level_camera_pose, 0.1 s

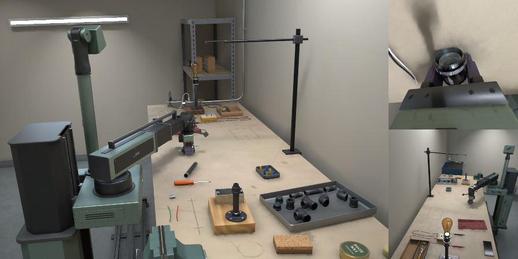R -56 688 1829, 0 100 0, 14 0 -99, 46. Base. Camera 705, -1 30 96, 100 3 0
R486672707500600500514500401046 B500500500

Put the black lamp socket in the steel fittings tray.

R486671707500600500514500401036
